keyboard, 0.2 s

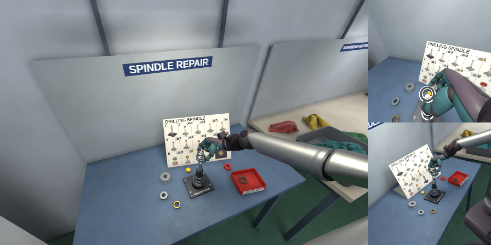R 80 527 467, -54 82 -19, -33 0 94, 27, tips 15 17 124, 15 72 125, 6 45 63, -10 43 56, -22 42 51. Base. Camera 765, 0 58 81, 100 0 0

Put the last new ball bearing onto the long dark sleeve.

> f20 x15
